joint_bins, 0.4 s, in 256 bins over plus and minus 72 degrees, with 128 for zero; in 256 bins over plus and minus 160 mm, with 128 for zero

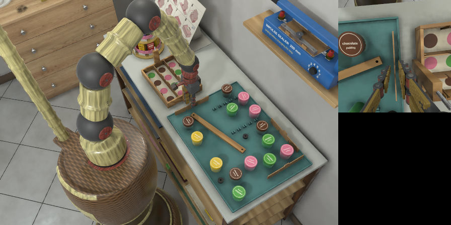R joints 8 19 42 97 0 22 18, 512 -68 879, 0 0 -100, 44 90 0, 20. Torso joints 310. Base. Camera -272 -652 2199, 42 40 -82, 60 -80 -8

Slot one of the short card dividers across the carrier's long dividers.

128 130 129 127 128 127 128 39 128 128 128 128
